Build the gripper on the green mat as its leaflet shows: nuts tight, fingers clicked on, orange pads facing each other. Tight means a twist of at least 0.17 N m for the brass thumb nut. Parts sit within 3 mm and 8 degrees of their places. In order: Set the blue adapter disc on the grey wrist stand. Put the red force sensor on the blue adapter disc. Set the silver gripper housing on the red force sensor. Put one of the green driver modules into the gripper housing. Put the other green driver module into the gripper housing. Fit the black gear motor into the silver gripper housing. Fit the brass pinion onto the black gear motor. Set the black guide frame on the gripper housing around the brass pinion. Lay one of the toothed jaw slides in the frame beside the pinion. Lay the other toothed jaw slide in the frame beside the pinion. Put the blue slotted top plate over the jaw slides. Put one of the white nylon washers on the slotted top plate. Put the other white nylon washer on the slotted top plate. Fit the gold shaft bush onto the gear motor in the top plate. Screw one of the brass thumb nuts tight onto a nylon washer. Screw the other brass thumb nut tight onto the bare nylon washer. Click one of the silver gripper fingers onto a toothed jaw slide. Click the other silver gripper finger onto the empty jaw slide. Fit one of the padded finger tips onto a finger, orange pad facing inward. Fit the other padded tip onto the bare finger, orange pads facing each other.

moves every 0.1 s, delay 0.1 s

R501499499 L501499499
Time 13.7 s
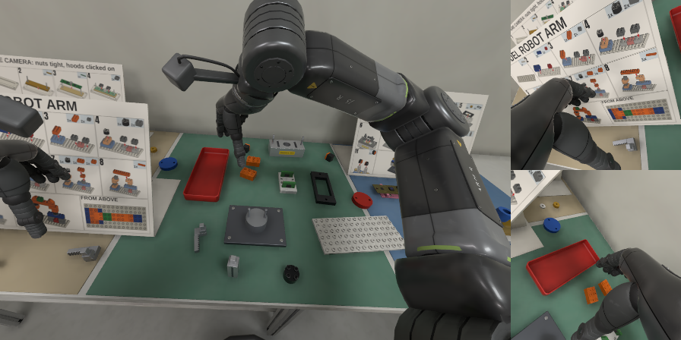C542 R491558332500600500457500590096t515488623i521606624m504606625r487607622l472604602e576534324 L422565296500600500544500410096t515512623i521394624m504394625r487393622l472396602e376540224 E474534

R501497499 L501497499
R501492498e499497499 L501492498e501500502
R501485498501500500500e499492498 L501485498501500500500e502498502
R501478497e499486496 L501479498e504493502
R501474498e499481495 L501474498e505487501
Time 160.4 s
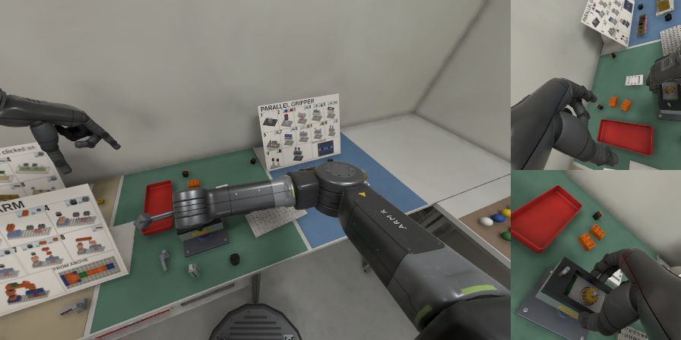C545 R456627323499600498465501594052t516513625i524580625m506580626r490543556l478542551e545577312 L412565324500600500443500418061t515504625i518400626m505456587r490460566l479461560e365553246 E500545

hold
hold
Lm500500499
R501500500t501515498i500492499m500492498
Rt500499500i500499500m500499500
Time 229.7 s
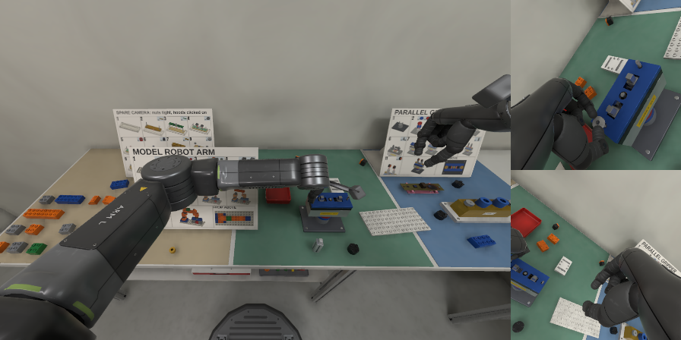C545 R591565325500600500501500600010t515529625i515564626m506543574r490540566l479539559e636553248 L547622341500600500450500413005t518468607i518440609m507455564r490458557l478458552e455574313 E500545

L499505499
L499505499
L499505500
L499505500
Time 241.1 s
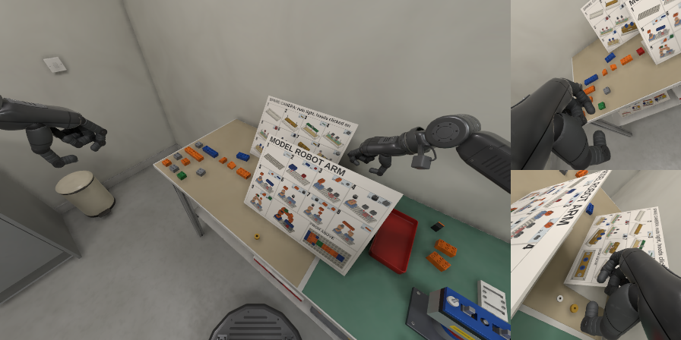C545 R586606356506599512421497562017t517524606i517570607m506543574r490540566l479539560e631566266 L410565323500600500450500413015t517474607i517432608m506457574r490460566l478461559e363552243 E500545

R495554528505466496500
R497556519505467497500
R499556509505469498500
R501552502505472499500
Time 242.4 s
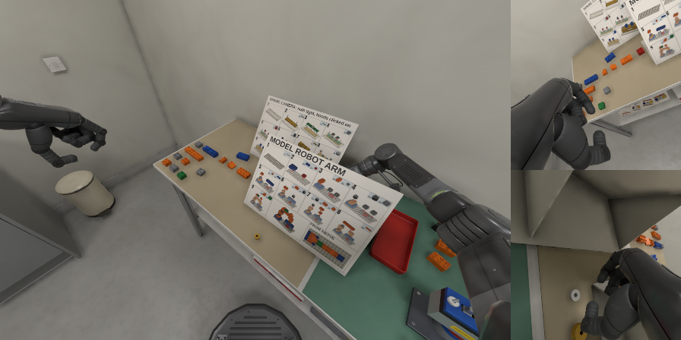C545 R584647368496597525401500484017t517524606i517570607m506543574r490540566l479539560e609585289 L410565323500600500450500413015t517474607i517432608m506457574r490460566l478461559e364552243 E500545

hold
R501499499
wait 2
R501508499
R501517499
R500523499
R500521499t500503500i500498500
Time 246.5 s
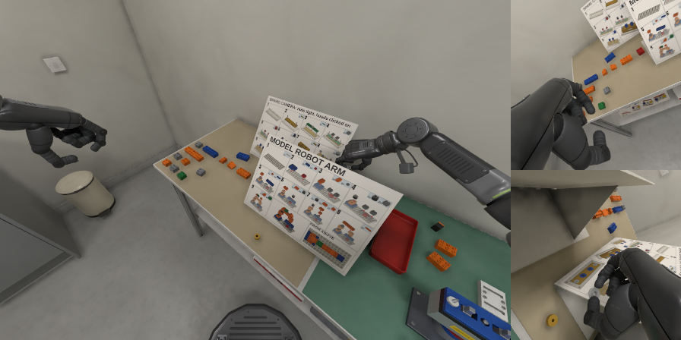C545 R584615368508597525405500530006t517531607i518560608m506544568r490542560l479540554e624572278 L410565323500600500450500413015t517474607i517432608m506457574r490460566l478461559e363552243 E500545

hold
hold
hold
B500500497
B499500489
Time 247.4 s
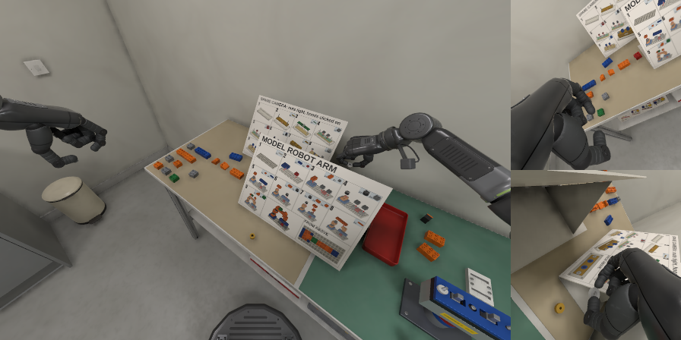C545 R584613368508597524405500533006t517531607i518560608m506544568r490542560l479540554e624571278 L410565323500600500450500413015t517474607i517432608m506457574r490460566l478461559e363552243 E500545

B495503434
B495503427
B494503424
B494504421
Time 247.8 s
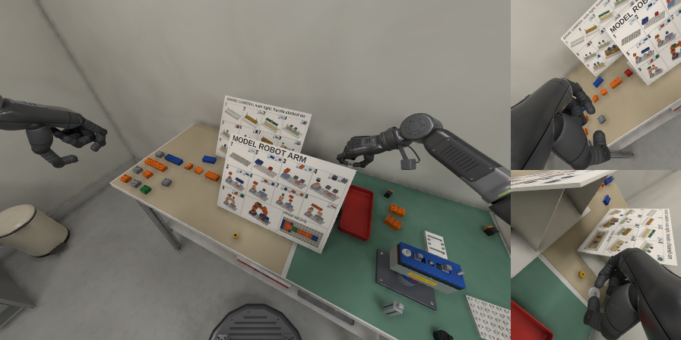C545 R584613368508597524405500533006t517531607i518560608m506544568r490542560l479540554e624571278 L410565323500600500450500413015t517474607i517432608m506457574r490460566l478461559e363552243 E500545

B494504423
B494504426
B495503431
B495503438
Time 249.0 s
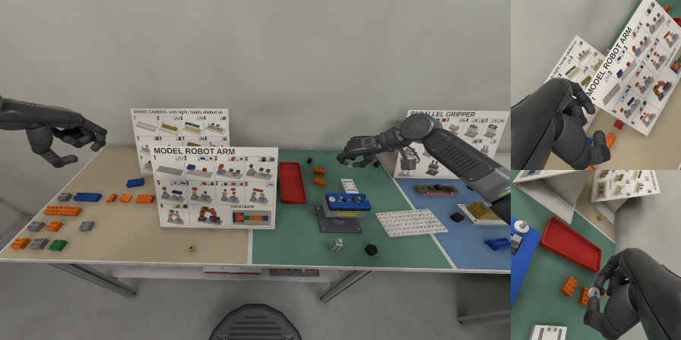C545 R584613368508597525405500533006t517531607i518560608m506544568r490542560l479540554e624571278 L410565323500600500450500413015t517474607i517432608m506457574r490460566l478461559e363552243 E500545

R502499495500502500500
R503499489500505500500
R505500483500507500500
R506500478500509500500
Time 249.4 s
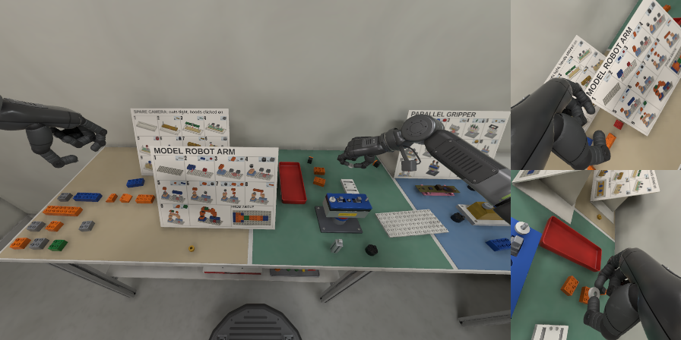C545 R584613366509597524406500535006t517531607i518560608m506544568r490542560l479540554e626571276 L410565323500600500450500413015t517474607i517432608m506457574r490460566l478461559e363552243 E500545

R508500473500512500500
R510500468500514500500
R511501464500516501500
R512501462500517501500
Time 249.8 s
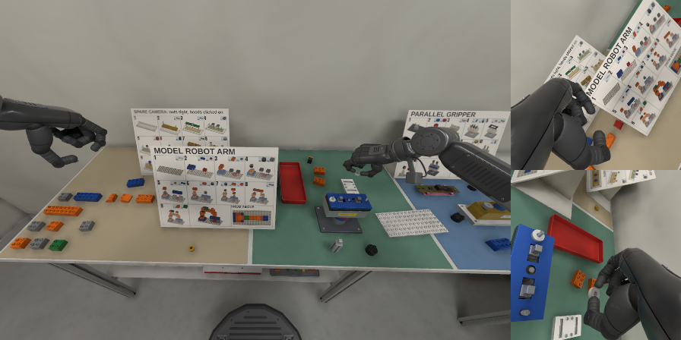C545 R587613357513597523413500549006t517531607i518560608m506544568r490542560l479540554e632568265 L410565323500600500450500413015t517474607i517432608m506457574r490460566l478461559e363552243 E500545

R511503464499517500500t500503498
R508505470499516500500i501495497m500500499l500500499
R504510481500513501500r499500499
R502513491500510501500t500504498m500500498l500501499
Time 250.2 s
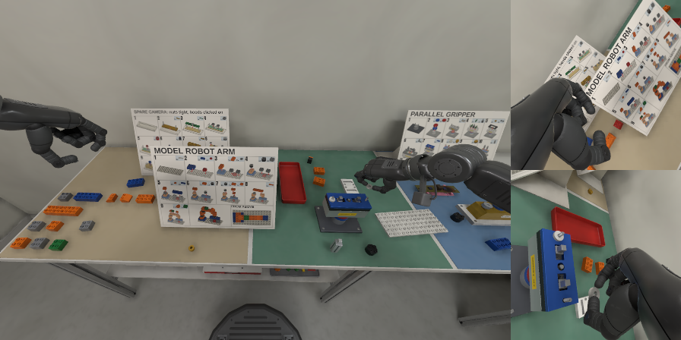C545 R592614343517597519426500568006t517531607i518560608m506544567r490542560l479540554e637562250 L410565323500600500450500413015t517474607i517432608m506457574r490460566l478461559e363552243 E500545

R501511498499506500500t500503498i501495498r500501499l500501499
R501506500t500502498i501496498
R500502500500501500500m500500501r500500501l500500501
Rm500500502
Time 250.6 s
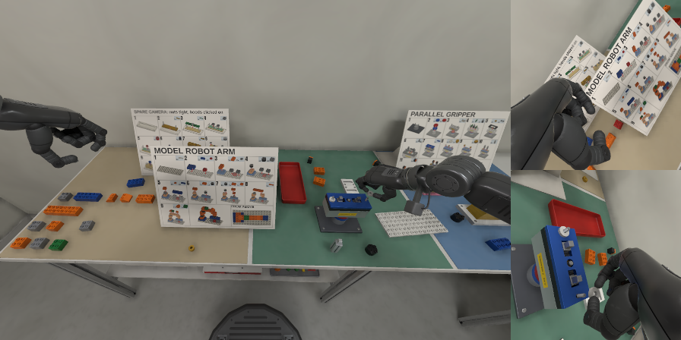C545 R592618341518597517433500575006t517531607i518560608m506544566r490542558l478541553e637561248 L410565323500600500450500413015t517474607i517432608m506457574r490460566l478461559e363552243 E500545

Rt500502499l501499501
hold
hold
R500501501
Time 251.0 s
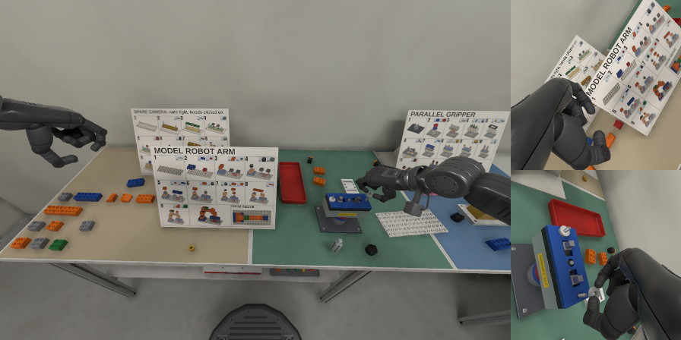C545 R592618340518597517434499575006t518531607i518560608m506544567r490542560l479540554e637561248 L410565323500600500450500413015t517474607i517432608m506457574r490460566l478461559e363552243 E500545

R500503501
R500505500
R500505500
R500505500
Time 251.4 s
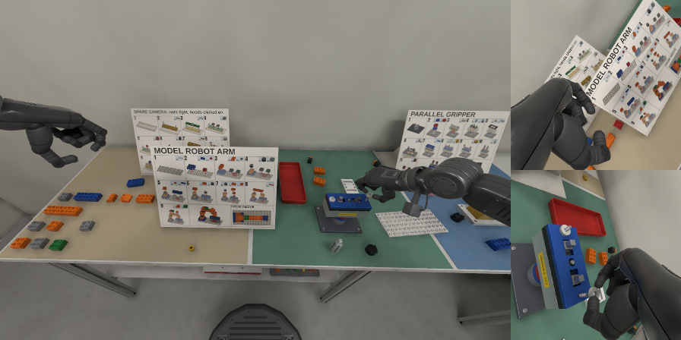C545 R592620341518597517434499575006t518531607i518560608m506544567r490542560l479540554e637561248 L410565323500600500450500413015t517474607i517432608m506457574r490460566l478461559e363552243 E500545

R500506500
R500506500
R500506500
R500505500
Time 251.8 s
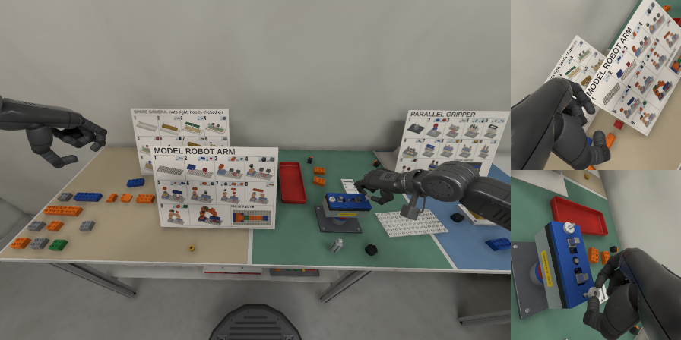C545 R592622340518597517434499575006t518531607i518560608m506544567r490542560l479540554e637562248 L410565323500600500450500413015t517474607i517432608m506457574r490460566l478461559e363552243 E500545

R500505500
R500505500
R500506500
R500506500
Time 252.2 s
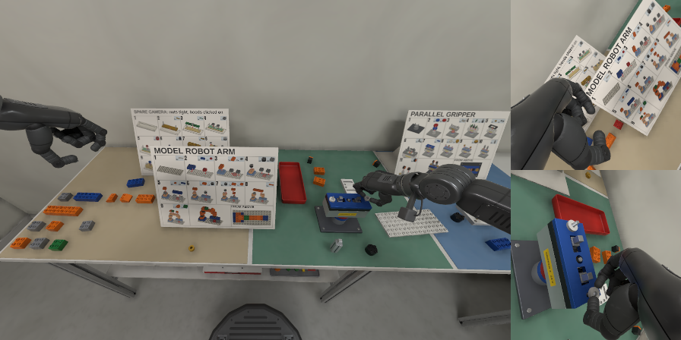C545 R592624340518597517434499575006t518531607i518560608m506544567r490542560l479540554e637562248 L410565323500600500450500413015t517474607i517432608m506457574r490460566l478461559e363552243 E500545

R501506501
R501504501
R500502500
hold
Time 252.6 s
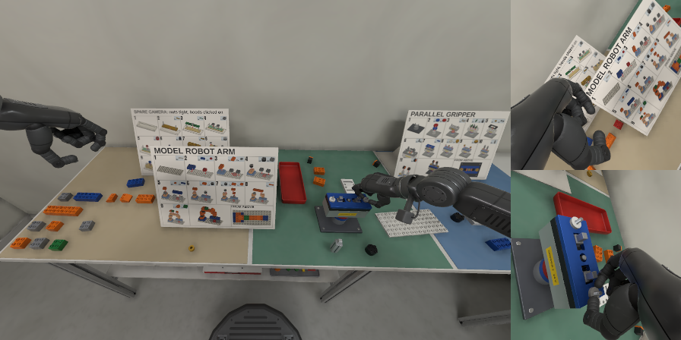C545 R593626341518597517434499575006t518531607i518560608m506544567r490542560l479540554e637563249 L410565323500600500450500413015t517474607i517432608m506457574r490460566l478461559e363552243 E500545

hold
hold
Rt500501499i500498499
Rt500500501i500499500
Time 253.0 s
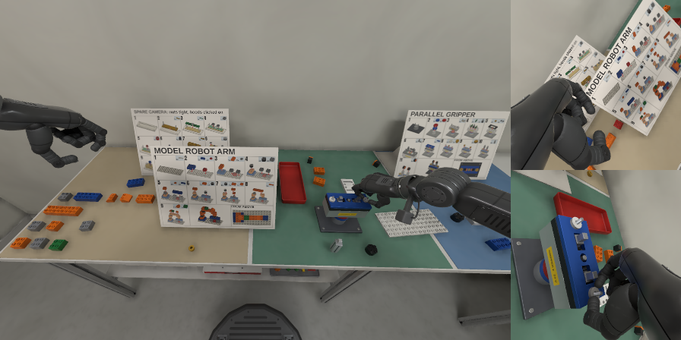C545 R592627341518597517434499575006t517531607i518560608m506544567r490542560l479540554e637563249 L410565323500600500450500413015t517474607i517432608m506457574r490460566l478461559e363552243 E500545

Rt500499500i500501500
Rt500498500i500502500
Rt500497501i500503500
Rt500496500i500504500
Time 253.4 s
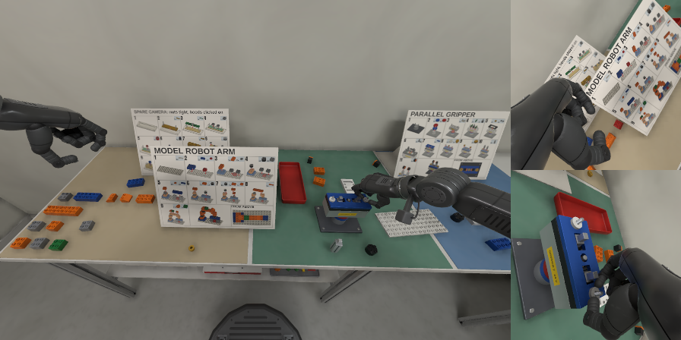C545 R592627340518597517434499575007t517531607i518561608m506544567r490542560l479540554e637563249 L410565323500600500450500413015t517474607i517432608m506457574r490460566l478461559e363552243 E500545

Rt500495500i499507500m500500503r500499503l500500502
Rt500497499m500499505r500498503l500499504
Rm500500505r500498503l500499504
Ri500500499m500500504r500499503
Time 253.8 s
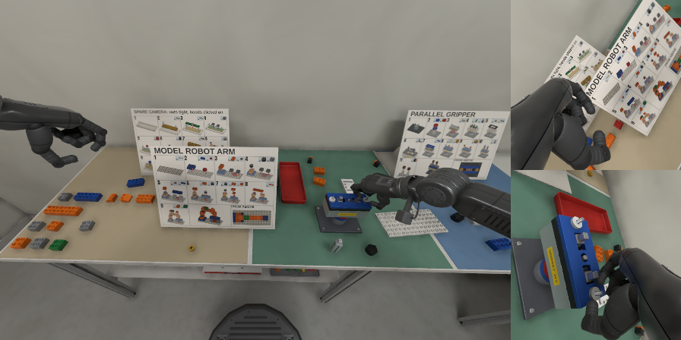C545 R592627340518597517434499575015t517525607i517568608m506544570r490541562l479540556e637563249 L410565323500600500450500413015t517474607i517432608m506457574r490460566l478461559e363552243 E500545

R500493500l500500502
R498483500i500499500
R488476498r500501502
R471479495499499500500
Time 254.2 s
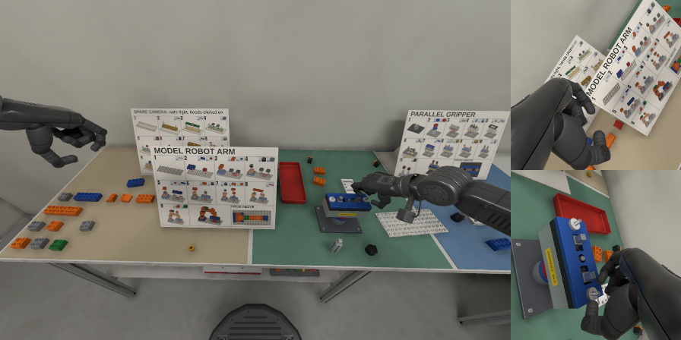C545 R592624340518597517434499575015t517525606i517568607m506544574r490540565l478539559e637562248 L410565323500600500450500413015t517474607i517432608m506457574r490460566l478461559e363552243 E500545

R455485492498497501500t500499500i500502500
R446491491498496502500
R443493491498497502500e492513527
R442494490498497502500
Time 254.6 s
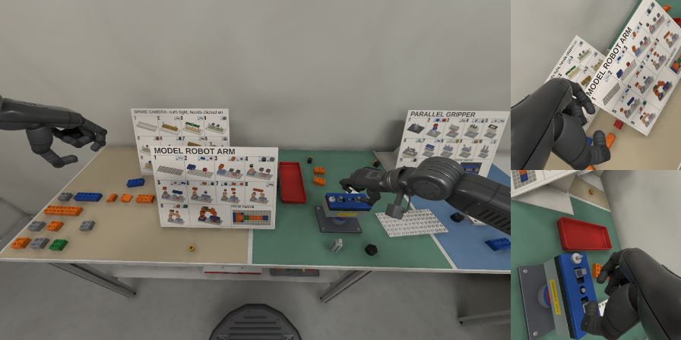C545 R577618338517597516431500573017t517525606i517569608m506544574r490541566l478539560e636565253 L410565323500600500450500413015t517474607i517432608m506457574r490460566l478461559e363552243 E500545

R442494490498497502500
R442494489498496502500
R442494489498496502500
R442494489498497502500
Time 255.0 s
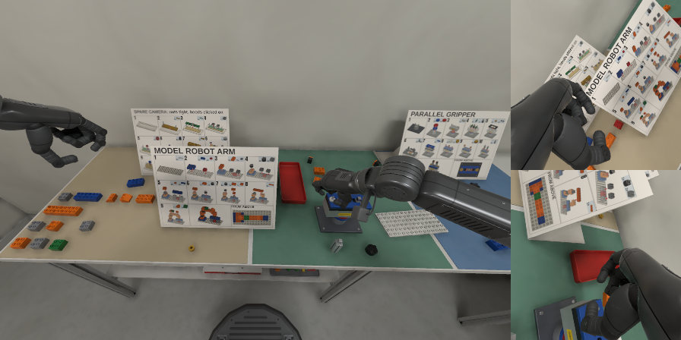C545 R554616333514598514428500570017t517524606i517570608m506544574r490541566l478539560e630571267 L410565323500600500450500413015t517474607i517432608m506457574r490460566l478461559e363552243 E500545

R442495490498497502500
R442496490498497502500e464514544
R443499489498496502500
R443502489498496502500
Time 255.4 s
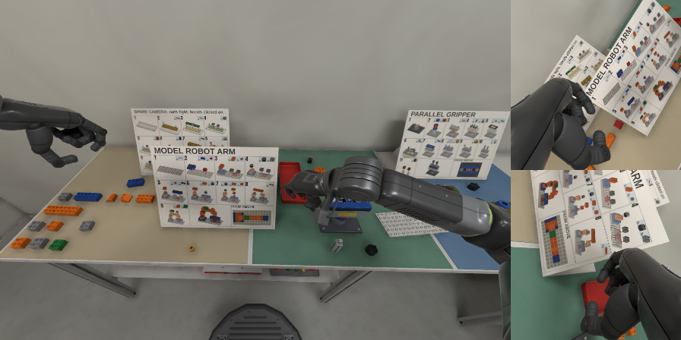C545 R531614329511599512425500567017t517524606i517570608m506544574r490541566l478539560e618579283 L410565323500600500450500413015t517474607i517432608m506457574r490460566l478461559e364552243 E500545

R443507489498497502500
R444511490498497502500
R444515490498497502500
R445516489498496502500
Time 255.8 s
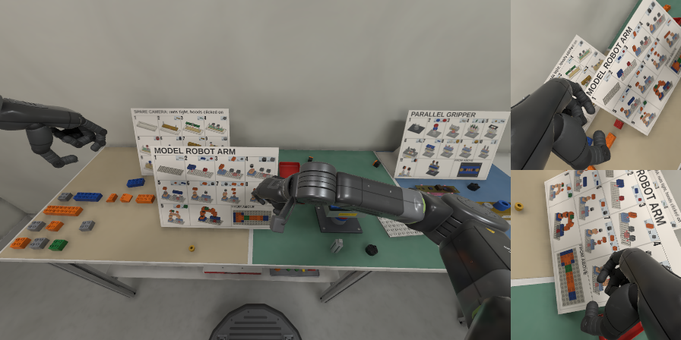C545 R508617324508599509422500563017t517524606i517570608m506544574r490541566l478539560e600586297 L410565323500600500450500413015t517474607i517432608m506457574r490460566l478461559e364552243 E500545

R446517489498496502500
R446517489498497502500
R445517489498497503500e451513509
R445516489498497503500
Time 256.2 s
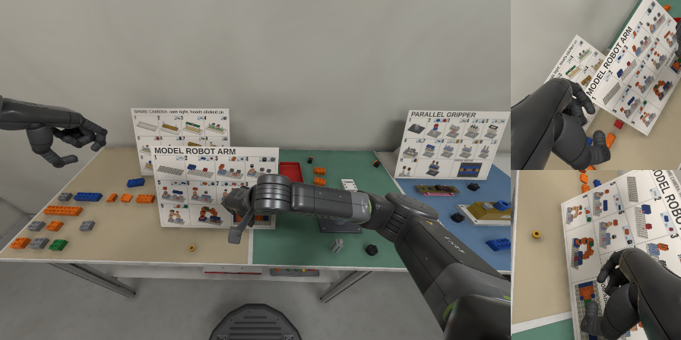C545 R486624320506600506420501559017t517524606i517570608m506544574r490541566l478539560e580593303 L410565323500600500450500413015t517474607i517432608m506457574r490460566l478461559e364552243 E500545

R446516489498497502500
R445517489498496502500
R448519490498496502500
R453524491498496503500e460507495
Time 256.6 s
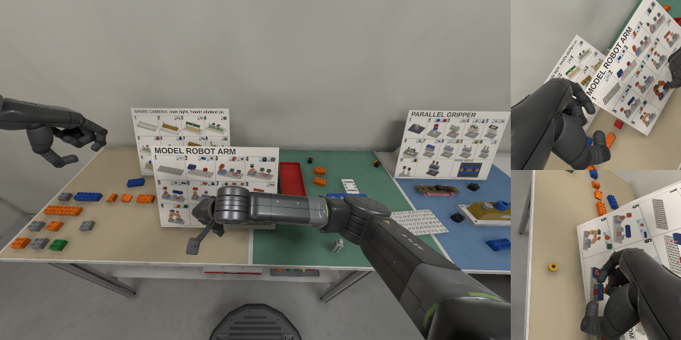C545 R464630316503600503417501556017t517524606i517570608m506544574r490541566l478539560e561597305 L410565323500600500450500413015t517474607i517432608m506457574r490460566l478461559e364552243 E500545

R465529493e472500498
R481532497499498502500e486500498
R494526499499498502500e495504497
R500514500
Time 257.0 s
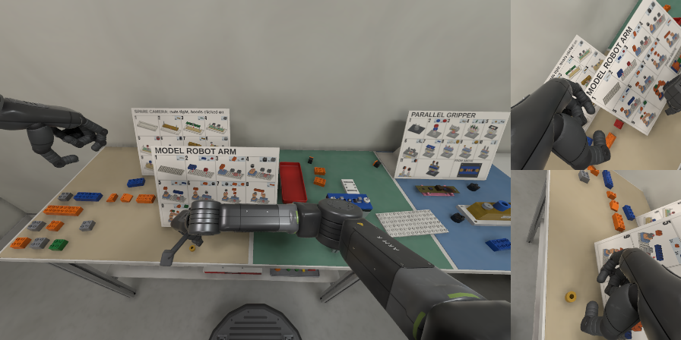C545 R449642313501600501415501552017t517524606i517570608m506544574r490541566l478539560e549598303 L410565323500600500450500413015t517474607i517432608m506457574r490460566l478461559e365552243 E500545

hold
hold
hold
hold
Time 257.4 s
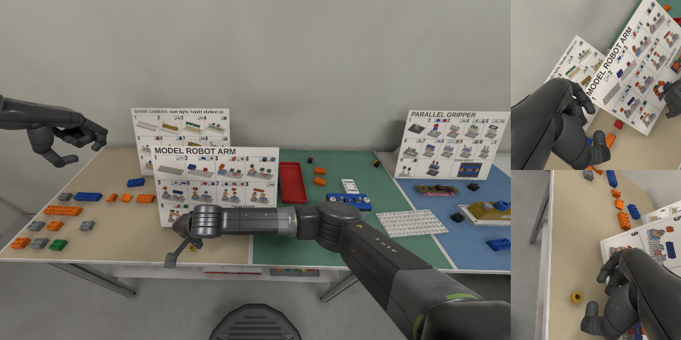C545 R448645313500600500414500551017t517524606i517570608m506544574r490541566l478539560e549600303 L410565323500600500450500413015t517474607i517432608m506457574r490460566l478461559e364552243 E500545

hold
R502499500
hold
hold
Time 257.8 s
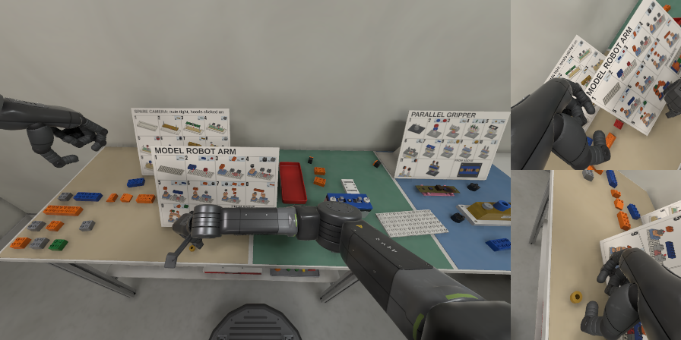C545 R449645313500600500414500551017t517524606i517570608m506544574r490541566l478539560e549600303 L410565323500600500450500413015t517474607i517432608m506457574r490460566l478461559e364552243 E500545

hold
R500508497
R499517495
R499522494
R499520496t500503500i500497500
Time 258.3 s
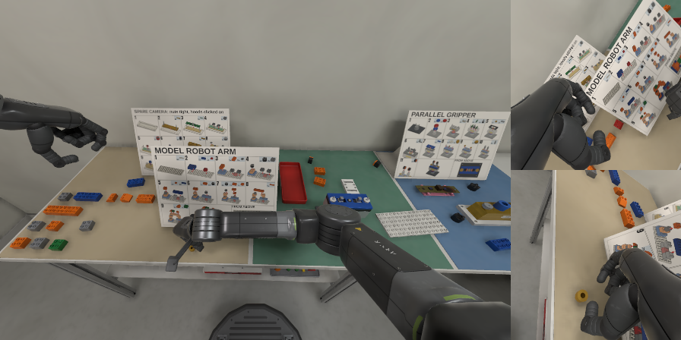C545 R448650312500600500414500551017t517524606i517570608m506544574r490541566l478539560e549601302 L410565323500600500450500413015t517474607i517432608m506457574r490460566l478461559e364552243 E500545

R500517497t500505500i500495500
R500512498i500495500
R501506499i500495500
Ri501495500
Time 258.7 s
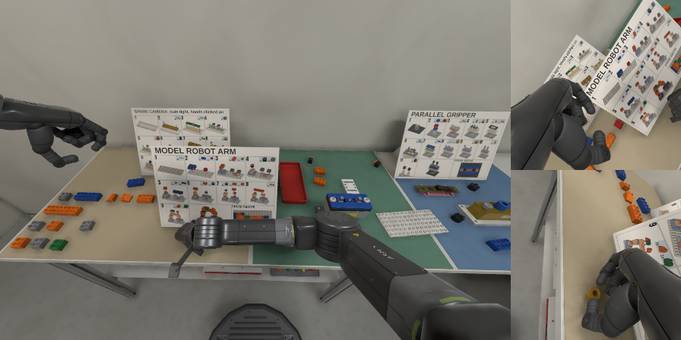C545 R448656311500600500414500551011t517529606i517565608m506544574r490541566l478539560e549605299 L410565323500600500450500413015t517474607i517432608m506457574r490460566l478461559e364552243 E500545

R501500500t500501500i501495500
Rt500502500i501495500
Rt500503500i500495500
Rt500500499i500499499
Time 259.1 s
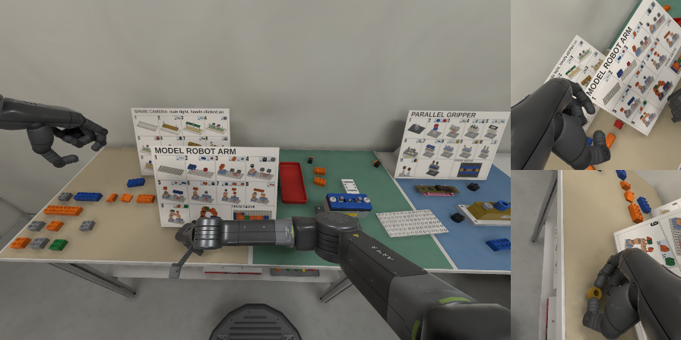C545 R448656311500600500414500551007t517530607i518560608m506544574r490541566l478539560e549605299 L410565323500600500450500413015t517474607i517432608m506457574r490460566l478461559e364552243 E500545

Rt500502498i500497497m500500498r500500498l501500498
Rt501503498m500500497r500500497
Rt501504499i501496498m500500497l501500497
R501496500m500500497r500500497
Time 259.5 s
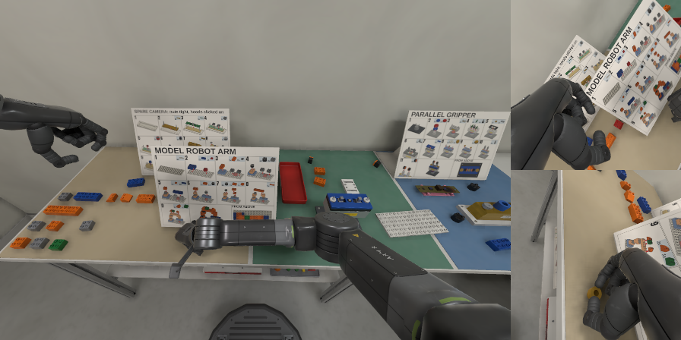C545 R448656311500600500414500551006t518531606i518561608m506544572r490540564l479539558e549605299 L410565323500600500450500413015t517474607i517432608m506457574r490460566l478461559e364552243 E500545

R501490500t500502499m500500497r500500497l500500498
R504482500i501495498m500500497r500500497l500500498
R511477501m500500497r500500497l500500498e508489509
R522477502500501500500
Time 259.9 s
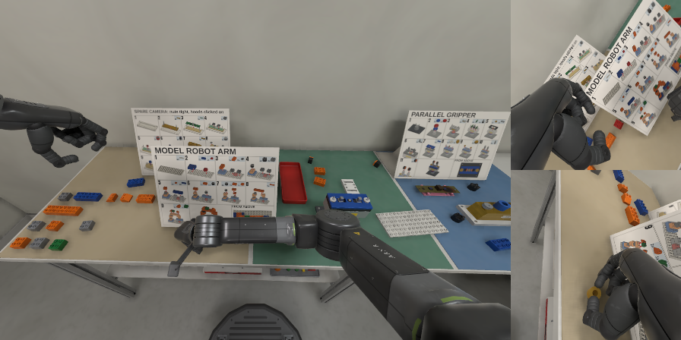C545 R449652311500600500414500551006t518531607i518560608m506544568r490540561l479539555e549604300 L410565323500600500450500413015t517474607i517432608m506457574r490460566l478461559e364552243 E500545

R534481504500502500500m500500497r500501498l500501498
R544486504500503500500
R551486505500503500500
R554485505m500501499r499501499l500501499
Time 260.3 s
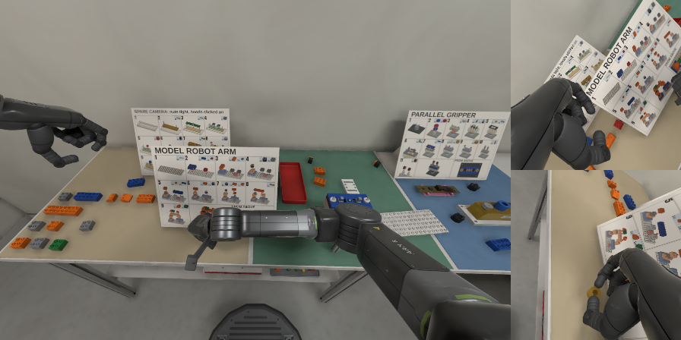C545 R462645313499600500416499554006t518532607i519560608m506544565r490541559l479540553e560601302 L410565323500600500450500413015t517474607i517432608m506457574r490460566l478461559e364552243 E500545

R556485505500502499500e551486498
R556486505499503499500e551484495
R556485505499503500500e551483491
R556485506500503500500e552483486
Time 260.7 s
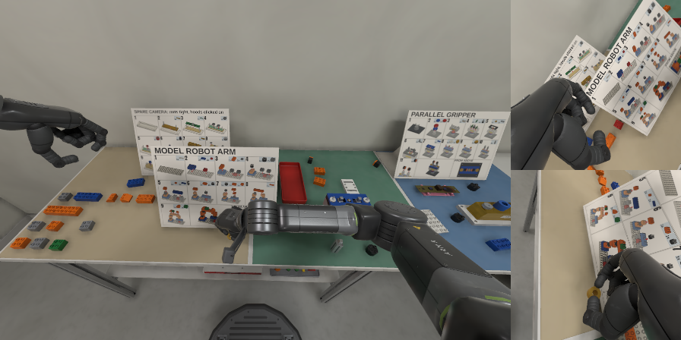C545 R484640315500600500418500557006t518532607i519560608m506545564r490542558l478541552e581597301 L410565323500600500450500413015t517474607i517432608m506457574r490460566l478461559e364552243 E500545

R556485505500503500500e550481483
R555485505
R556486506499503499500
R556485506
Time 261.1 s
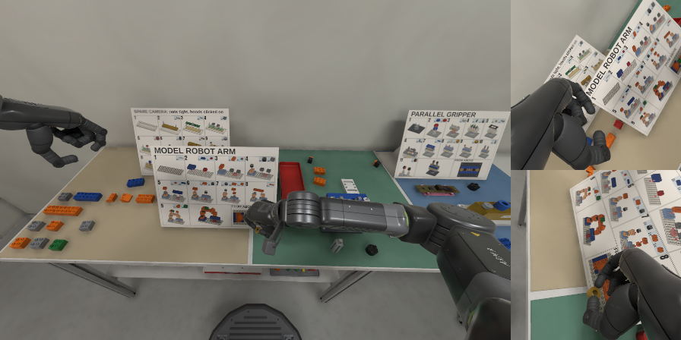C545 R505634317499600500420499559006t518532607i519560608m506545564r490542558l478541552e601589294 L410565323500600500450500413015t517474607i517432608m506457574r490460566l478461559e364552243 E500545

R556485505500503500500
R556485505500503500500
R556485505500503500500
R556485506500503500500
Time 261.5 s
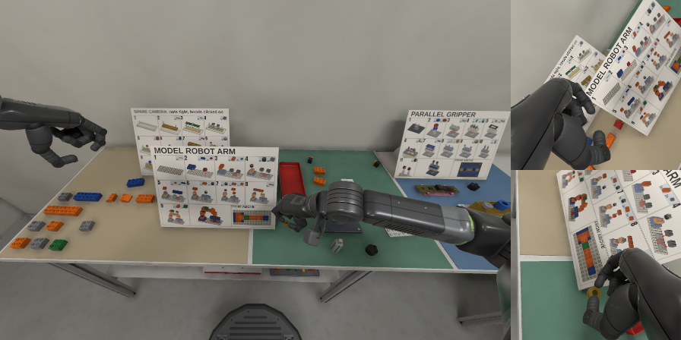C545 R527628320500600500422499563006t518532607i519560608m506545564r490542558l478541552e619580282 L410565323500600500450500413015t517474607i517432608m506457574r490460566l478461559e364552243 E500545

R556486506500503500500
R555486506499503500500
R555486506
R556485506500503500500
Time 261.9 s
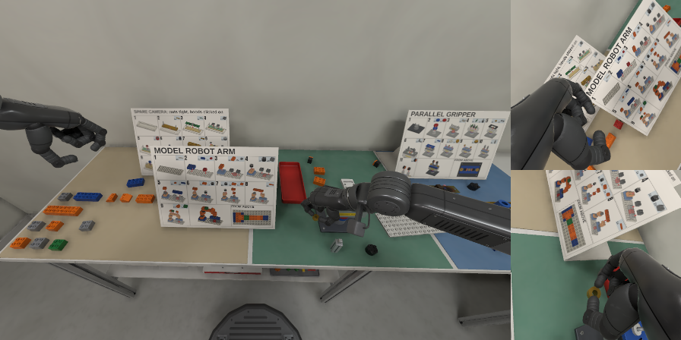C545 R548622322500600500425499566006t518532607i519560608m506545564r490542558l478541552e631569266 L410565323500600500450500413015t517474607i517432608m506457574r490460566l478461559e363552243 E500545

R556485506500503500500
R554486509500503500500
R551487515499503500500
R540490525499503500500
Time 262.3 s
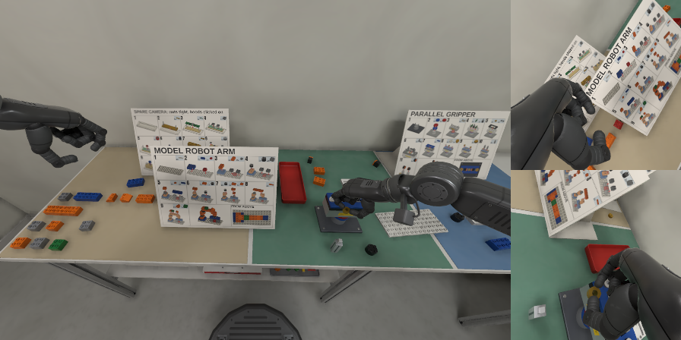C545 R570617325499600501427499569006t518532607i519560608m506545564r490542558l478541552e637561251 L410565323500600500450500413015t517474607i517432608m506457574r490460566l478461559e363552243 E500545

R524494536500503500500
R509503537500502499500e494506527
R502512528500502499500e494507523
R500514515
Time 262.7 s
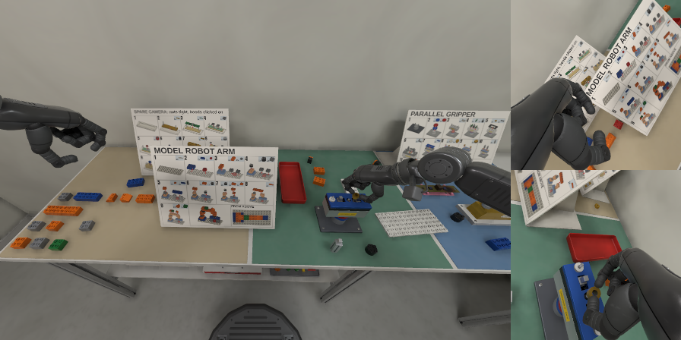C545 R578616338499600500430500571006t518532607i519560608m506545564r490542558l478541552e636561254 L410565323500600500450500413015t517474607i517432608m506457574r490460566l478461559e363552243 E500545

R500511505t498503498r500501499
R500504502
hold
hold
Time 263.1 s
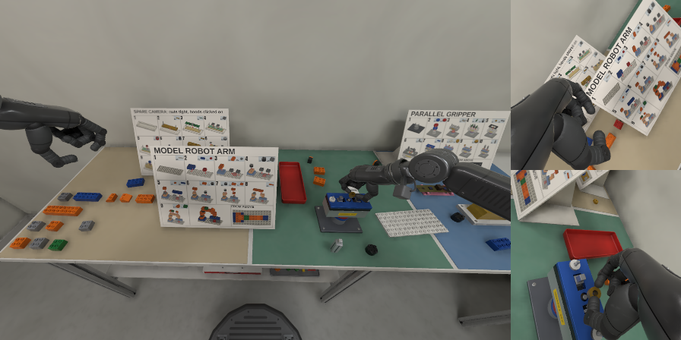C545 R579620340500600500430500572006t517532607i518561608m506545564r490543557l478541552e635563258 L410565323500600500450500413015t517474607i517432608m506457574r490460566l478461559e363552243 E500545

hold
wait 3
R499499499
hold
hold
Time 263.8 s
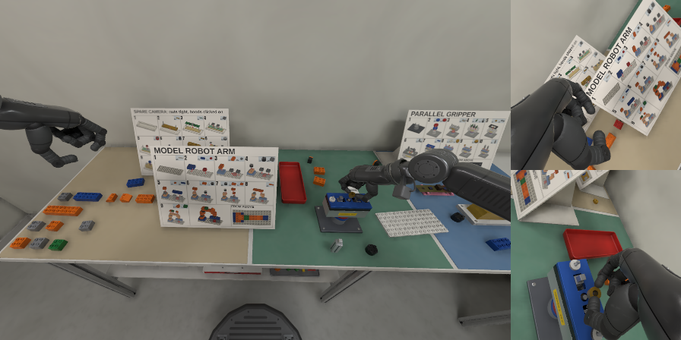C545 R578620340500600500430500572006t517532607i518561608m506545564r490543557l478541552e635563258 L410565323500600500450500413015t517474607i517432608m506457574r490460566l478461559e363552243 E500545

hold
R501501500499500501500
R501503501498500502500
R501505501497500502500
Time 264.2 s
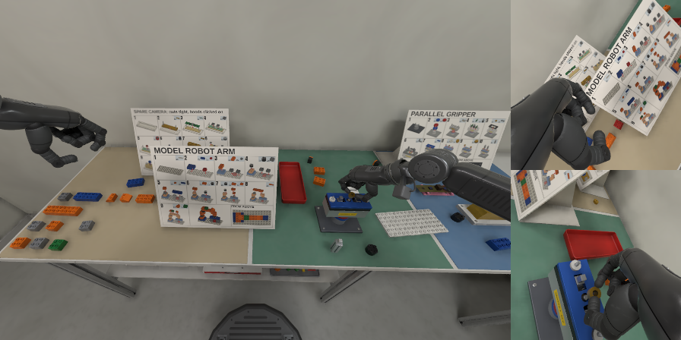C545 R578620340499600499430500572006t517532607i518561608m506545564r490543557l478541552e635563258 L410565323500600500450500413015t517474607i517432608m506457574r490460566l478461559e363552243 E500545

R500506501497500502500
R500506501498500501500
R500506500
R500506500
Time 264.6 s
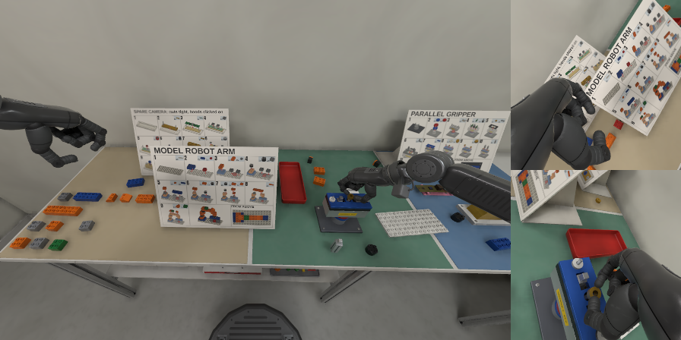C545 R578623340497600496430501572006t517532607i518561608m506545564r490543557l478541552e634564259 L410565323500600500450500413015t517474607i517432608m506457574r490460566l478461559e363552243 E500545

R500506500
R500499500t501502498
hold
hold
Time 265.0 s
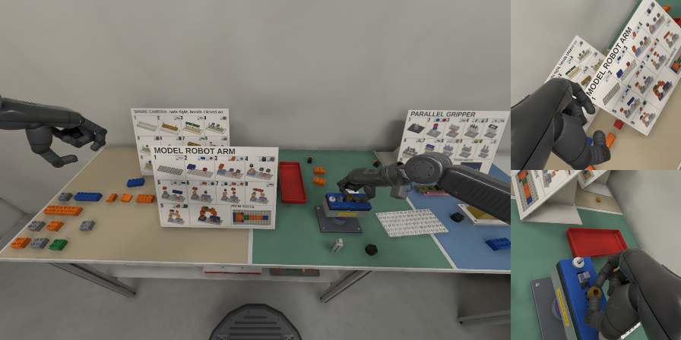C545 R578623341497600496430501572006t517532606i518561608m506545564r490543557l478541552e634564259 L410565323500600500450500413015t517474607i517432608m506457574r490460566l478461559e363552243 E500545

hold
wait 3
R500500499
R499500499
R499501499
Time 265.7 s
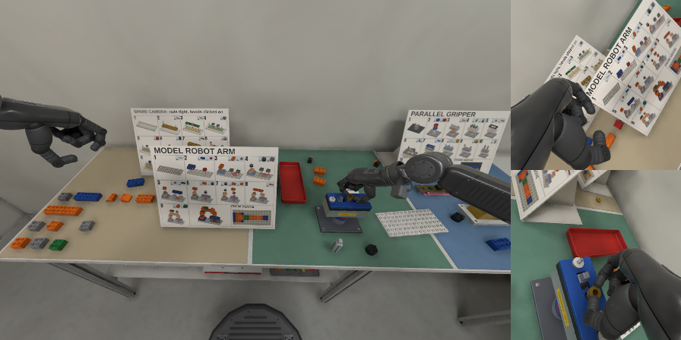C545 R578623341497600496430501572006t518532606i518561608m506545564r490543557l478541552e634564259 L410565323500600500450500413015t517474607i517432608m506457574r490460566l478461559e363552243 E500545

R499501498
R501501498
R502501499
R503500500
